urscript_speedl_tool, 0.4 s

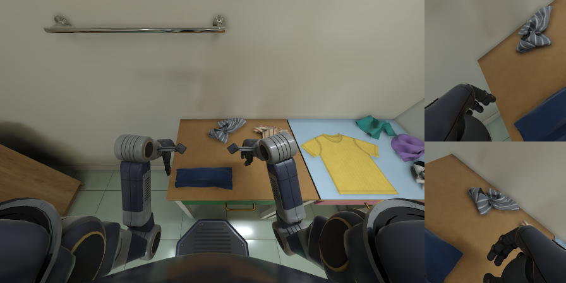R 137 514 274, -3 99 -14, -1 14 99, 18, tips 15 30 124, 24 63 125, 6 63 126, -10 41 66, -21 39 60. L -166 513 273, 4 99 -14, 0 -14 -99, 96, tips 15 11 123, 21 -102 125, 4 -106 125, -12 -98 123, -28 -93 107. Base. Head 0 54. Camera 1447, 0 81 58, 100 0 0

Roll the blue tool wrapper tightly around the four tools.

speedl(in_tool([-0.012, 0.003, 0.000, 0.00, 0.00, 0.00]), a=5) # right
rq_move(206) # right
set_thumb([0.000, 0.000, 0.000]) # right
set_index([0.000, 0.000, 0.000]) # right
set_middle([0.000, 0.000, 0.000]) # right
set_ring([0.000, 0.000, 0.000]) # right
set_little([0.000, 0.000, 0.000]) # right
speedl(in_tool([0.015, -0.003, 0.006, 0.00, 0.00, 0.00]), a=5) # left
rq_move(48) # left
set_thumb([0.000, -0.038, 0.002]) # left
set_index([0.000, 0.033, 0.005]) # left
set_middle([0.001, 0.031, 0.001]) # left
set_ring([0.000, 0.016, -0.006]) # left
set_little([0.000, 0.014, 0.009]) # left
set_base([0.000, 0.000, 0.000])
set_head([0.00, 0.00])
